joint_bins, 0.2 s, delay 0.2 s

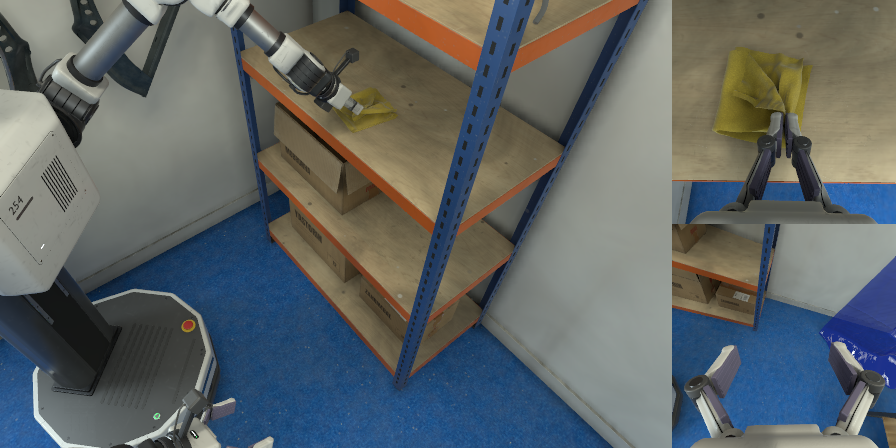R joints 138 43 112 86 -26 -1, 598 -322 933, 63 57 -52, 76 -57 30, 96. L joints 138 14 91 99 31 99, 695 448 1007, 48 47 -74, 70 -71 0, 3. Torso joints 602. Camera 761 -547 1763, -7 63 -78, 99 12 1

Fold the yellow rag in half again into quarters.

128 128 127 127 128 129 255 129 134 136 106 121 137 11 128
